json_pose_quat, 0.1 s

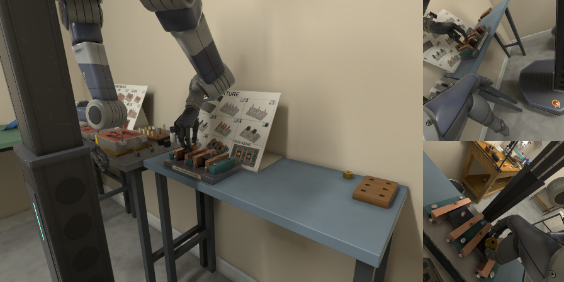R 352 72 905, 0 0 -100, -95 -31 0, 29, tips 15 25 124, 24 69 125, 6 70 125, -10 40 66, -22 39 59. L 53 322 837, 0 0 -100, -70 71 0, 96, tips 15 12 123, 21 -106 124, 4 -106 125, -13 -107 122, -28 -104 102. Base. Camera -251 -640 1203, 68 67 -30, 69 -72 -4
{"right": {"position": [0.352, 0.072, 0.905], "rotation": [0.001, 0.809, -0.588, -0.001], "gripper": 0.029, "thumb": [0.015, 0.025, 0.124], "index": [0.024, 0.069, 0.125], "middle": [0.006, 0.070, 0.125], "ring": [-0.010, 0.040, 0.066], "little": [-0.022, 0.039, 0.059]}, "left": {"position": [0.053, 0.322, 0.837], "rotation": [0.001, -0.378, 0.926, -0.001], "gripper": 0.096, "thumb": [0.015, 0.012, 0.123], "index": [0.021, -0.106, 0.124], "middle": [0.004, -0.106, 0.125], "ring": [-0.013, -0.107, 0.122], "little": [-0.028, -0.104, 0.102]}, "base": [0.000, 0.000, 0.000]}

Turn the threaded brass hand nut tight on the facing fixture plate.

{"right": {"position": [0.352, 0.073, 0.905], "rotation": [0.002, 0.806, -0.592, -0.001], "gripper": 0.020, "thumb": [0.015, 0.030, 0.124], "index": [0.024, 0.063, 0.125], "middle": [0.006, 0.065, 0.125]}, "left": {"rotation": [0.001, -0.378, 0.926, 0.000]}}
